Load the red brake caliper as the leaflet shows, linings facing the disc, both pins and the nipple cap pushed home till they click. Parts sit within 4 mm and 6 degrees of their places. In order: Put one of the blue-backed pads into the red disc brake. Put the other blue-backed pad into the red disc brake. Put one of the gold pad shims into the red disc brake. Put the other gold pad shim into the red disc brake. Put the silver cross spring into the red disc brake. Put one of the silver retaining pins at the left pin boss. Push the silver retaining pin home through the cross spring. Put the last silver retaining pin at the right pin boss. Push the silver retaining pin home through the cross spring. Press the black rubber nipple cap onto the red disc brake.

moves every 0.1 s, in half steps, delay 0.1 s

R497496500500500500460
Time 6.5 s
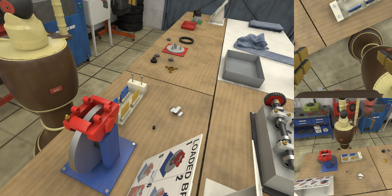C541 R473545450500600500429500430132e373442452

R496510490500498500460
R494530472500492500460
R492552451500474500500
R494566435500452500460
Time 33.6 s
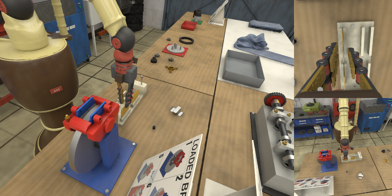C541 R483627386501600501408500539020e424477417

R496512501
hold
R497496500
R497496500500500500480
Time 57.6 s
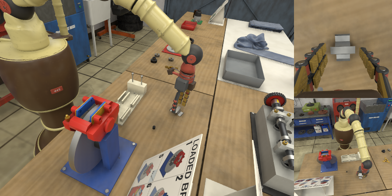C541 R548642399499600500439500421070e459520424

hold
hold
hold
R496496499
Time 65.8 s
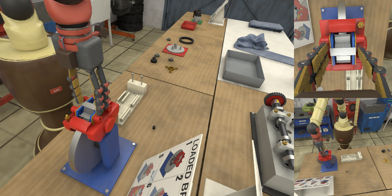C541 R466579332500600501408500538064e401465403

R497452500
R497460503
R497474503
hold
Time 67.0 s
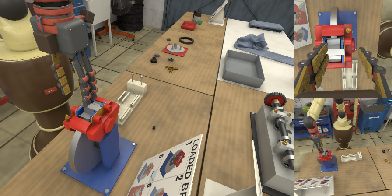C541 R456571330500600500408500538064e391462404

B482473500
B490485500
hold
hold
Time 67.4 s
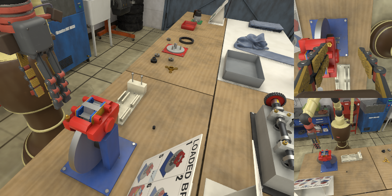C541 R443571327501600501408501538064e379462400

hold
hold
R500488528500498500463
R516488558500492500500
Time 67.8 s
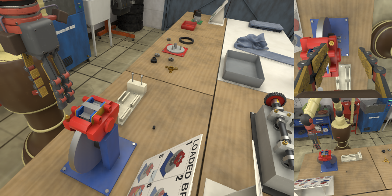C541 R445571328500600500408500538064e379462401

R532490587500482500500
R536490600500470500500
R538494607500456500500
R536500609501444499500
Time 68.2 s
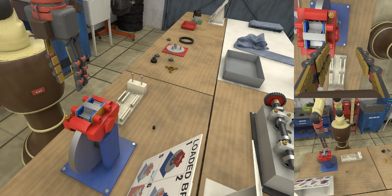C541 R452569346500600500403500523051e379459409

R535506607501440499500
R535512604501438499500
R535516604501436499500
R535522604503436500500
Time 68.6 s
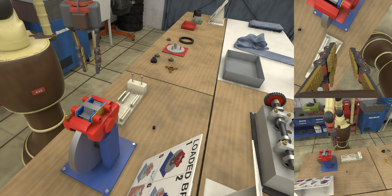C541 R460571368500600500402500480027e380456419

R536526603500436500500
R535532601500436500500
R534536600501436499500
R532538599503436500500
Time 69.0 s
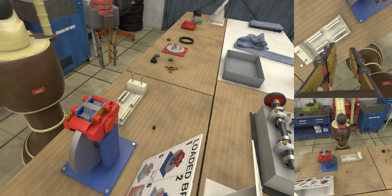C541 R468578389499600499422499438027e383456426

R532544596501436499500
R532548596501436499500
R532552593501438499500
R532556590501440499500
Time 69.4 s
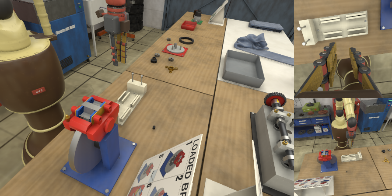C541 R476588410499600499458499409027e390459433

R529560587501448499500
R531562586503458497500
R528566583503474497500
R526566579501486499500
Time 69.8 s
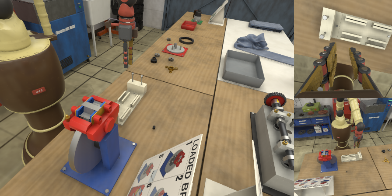C541 R483601428500600499491499400027e399465439

R522556563
R516542547
R507520524
hold
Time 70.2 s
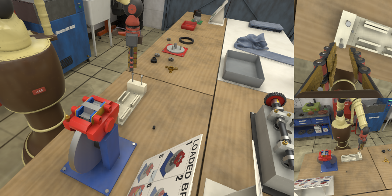C541 R488613440500600499495499400027e408472444

R497496500
hold
R497498500
hold
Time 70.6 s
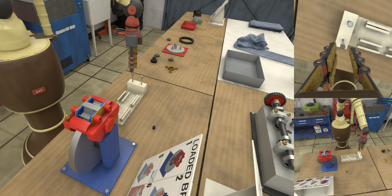C541 R488613441500600500495500400027e408473445

R497504500
R497516500
R499526499
R499526499
R496522499
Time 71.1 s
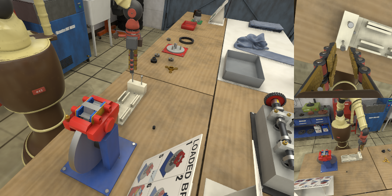C541 R488616441500600500495500400027e410475445

R496518499
R497510500
hold
hold
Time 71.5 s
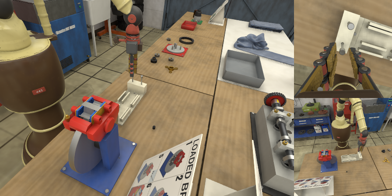C541 R488621440500600500495500400027e412477444

R497496500500500500473
hold
R497496500
hold
hold
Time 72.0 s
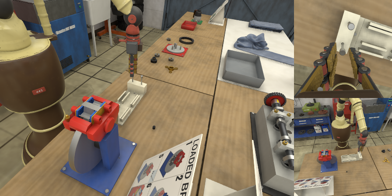C541 R488621440500600500495500400024e412477444

hold
hold
hold
hold
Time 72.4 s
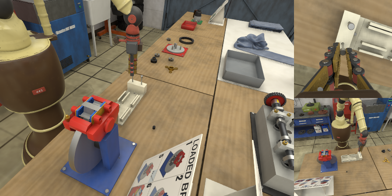C541 R488621440500600500495500400011e412477444

hold
hold
hold
R497470500
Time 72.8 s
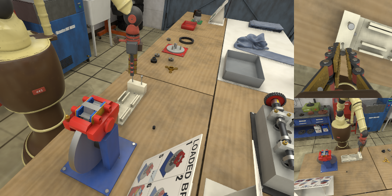C541 R488621440500600500495500400010e412477444

R497446500
R497428500
R493430499
R491438489501502499500
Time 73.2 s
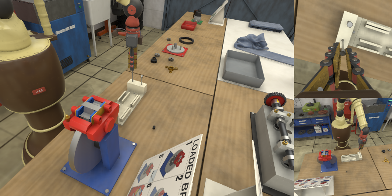C541 R488611440501600500495500400010e408473445

R484448473500504494500
R468454447498510484500
R454456424497516472500
R448462419495518459500
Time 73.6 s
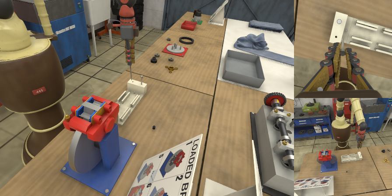C541 R484601433508600499490500401010e399465443

R451470421492518453500
R454476427488516452500
R458482431487516456500
R468486449490512468500
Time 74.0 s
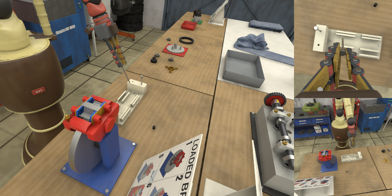C541 R474595417540591491478500402010e378456439

R478490468493508479500
R486490475496506484500
R484492476497506486500
R483492478496506487500
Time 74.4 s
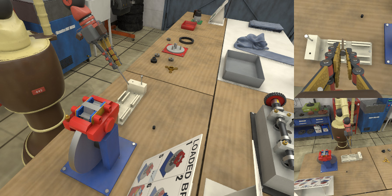C541 R470594410553583485472500404010e368455439

R481492476494506486500
R481490476493506485500
R480490475494506483500
R481494473494506483500
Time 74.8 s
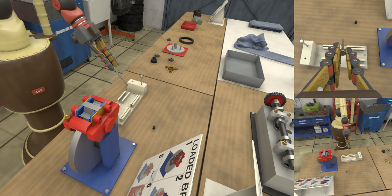C541 R466592405561577479468500405010e362457440

R481492473494506483500
R480492472494506483500
R478490471494506483500
R476492465494504480500
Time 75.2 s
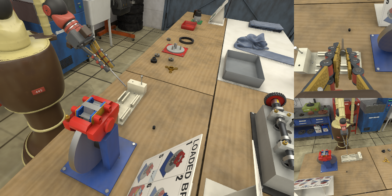C541 R463591400569568474465500406010e359458439

R473488459495502473500
R468488458497498469500
R463488452495496465500
R456486442492492456500
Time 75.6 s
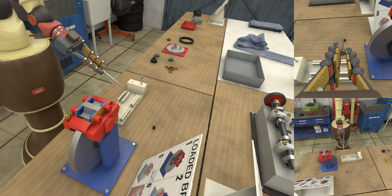C541 R458590391580553473465505406010e358461437

R450484434488488452500
R446484433485486452500
R441482428481490454500
R433482423478498459500
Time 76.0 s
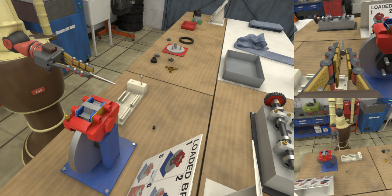C541 R448587378595522478476507403010e360471422

R424482417481510468500
R420482413486520480500
R426484422491522492500
R441484437497520497500
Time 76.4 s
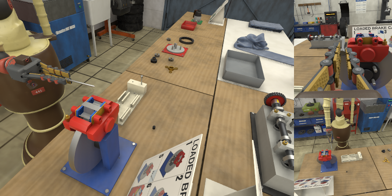C541 R432584362595500470470500405010e356482408

R463488458499516499500
R483494480
hold
R500498500
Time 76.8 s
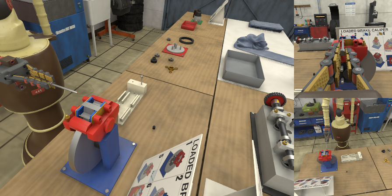C541 R426582354592499462462500408010e352482407

hold
hold
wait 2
R500504500
R504512501501498501500
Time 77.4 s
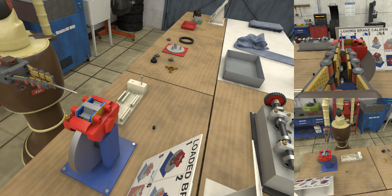C541 R426582354592500462462500408010e352482407

R507516501
R508516500501498501500
R507510499
R506502497
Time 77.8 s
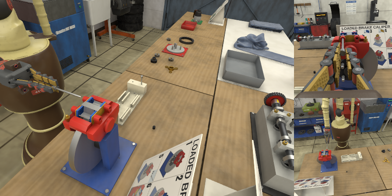C541 R428586354593501463463500407010e354485404

R506498497
R508498497
R511496497
R511496497
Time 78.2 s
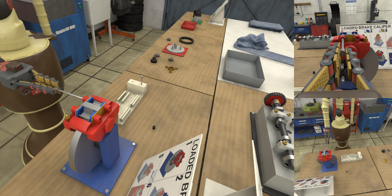C541 R430587353593501463463500407010e355485404

R507496499
hold
hold
hold
R511498494
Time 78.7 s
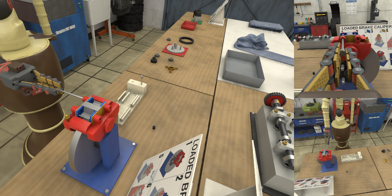C541 R431586353593501463463500407010e356485404

R525498488
R535496487
R534496488
R528496491
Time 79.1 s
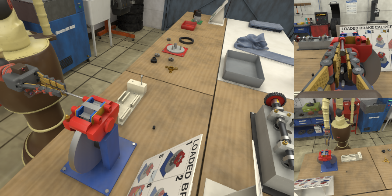C541 R436587351593501463463500407010e358486403

R518496493
R508496497
hold
hold
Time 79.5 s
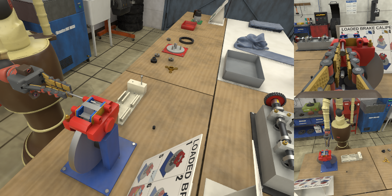C541 R440586349593501463463500407010e361486403

hold
R499496501
hold
hold
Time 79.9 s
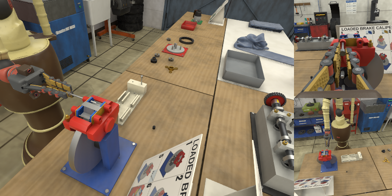C541 R440586349593501463463500407010e361486403

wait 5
R499496501500500500510
R499496501500500500508
hold
hold
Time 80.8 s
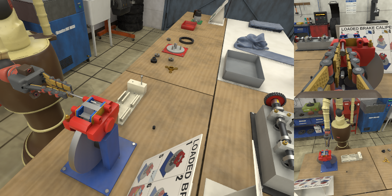C541 R440586349593501463463500407013e361486403

hold
R490498502
R480498506
R477496509
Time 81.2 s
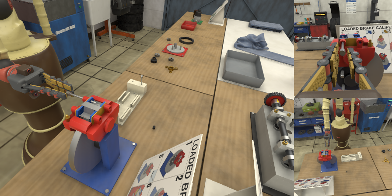C541 R439587349593501463463500407018e360486403

R479494510500500503482
R487496510503500508500
R499496510506500514500
R504494510504500513500
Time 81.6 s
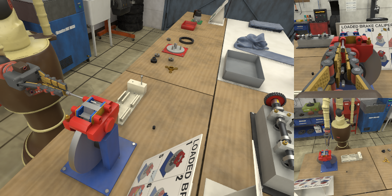C541 R436586351593505463463500407004e358484405

hold
R506498500
R515498493501500501500
R525496488
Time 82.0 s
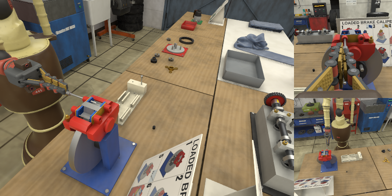C541 R438586352592510463463500407000e358480408

R531496488
R537496485
R546496481
R548496480
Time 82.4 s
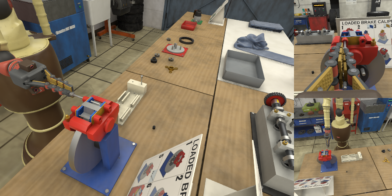C541 R443586350592511463462500407000e361481407

R549496481
R541496484
R531496488
R518496493
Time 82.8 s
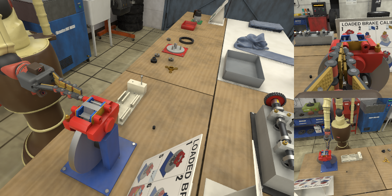C541 R451586346592511463463500407000e365482406

hold
hold
R490496504499500499526
R473496516500500500500
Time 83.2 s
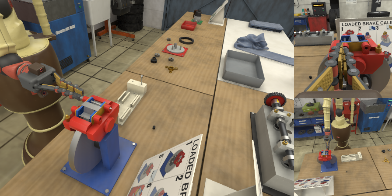C541 R451586346592511463463500407000e365482405

R468502536501498501500
R475502560504494504500
R495508585511494514500
R517514600517496525500
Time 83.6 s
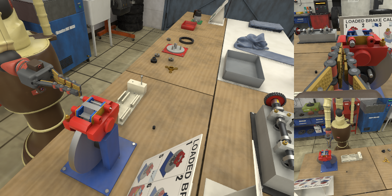C541 R447587355593514465464501407003e362480408

R529520604520502537500
R532520599520506545500
R533518592516508549500
R533518589515506551500
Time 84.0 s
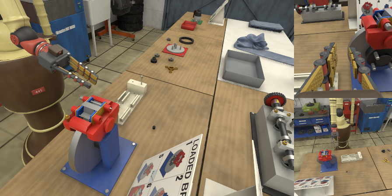C541 R453592375584543466461504408026e362469425

R535518587515500551500
R538518587516492549500
R541520587517486548500
R545520586519482546500
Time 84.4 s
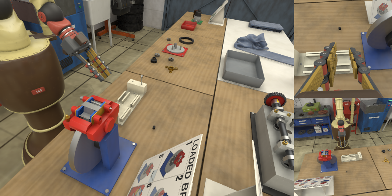C541 R461596393563572472461499408026e362461436

R548520583519480546500
R549520582516482547500
R553520586515482548500
R556522577513482549500
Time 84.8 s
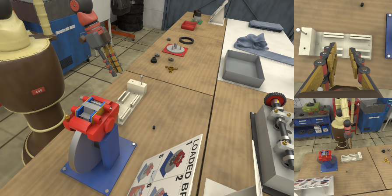C541 R472601411538592489473499404026e374460437

R562524574512482548500
R569528570510484544500
R578530566506486531500
R583532559504486518500
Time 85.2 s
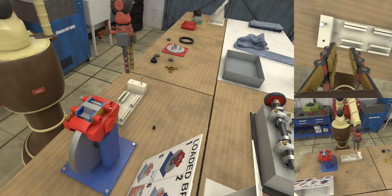C541 R486607427506600499485499401026e398469439

R571528545501490507500
R555520526501494501500
R530510510
R510502501
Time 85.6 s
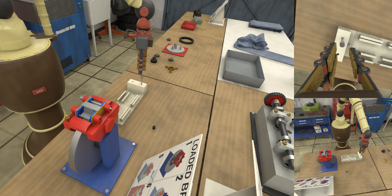C541 R500613435499600500492500400026e414480442

hold
hold
hold
hold
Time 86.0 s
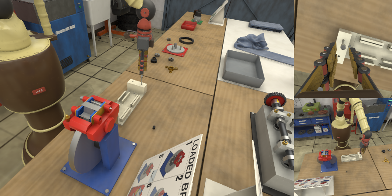C541 R501613435500600500492500400026e415482442

hold
R497496497
hold
hold
hold
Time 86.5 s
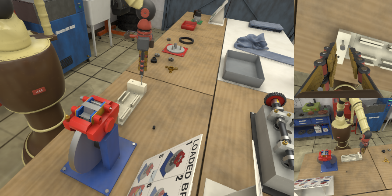C541 R501613435500600500492500400026e415482442

R497510500
R494522500
R494528500
R497524500
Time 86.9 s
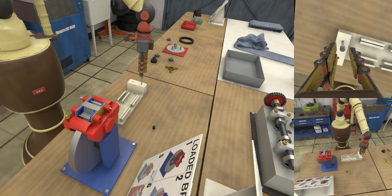C541 R500616435500600500492500400026e416483442

R497518500
R496514501
hold
R497500500
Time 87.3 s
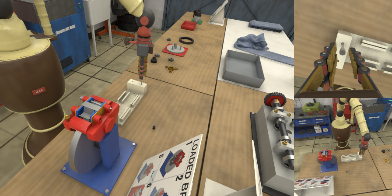C541 R500621435500600500492500400026e418485442

hold
R497496500501500499474
hold
hold
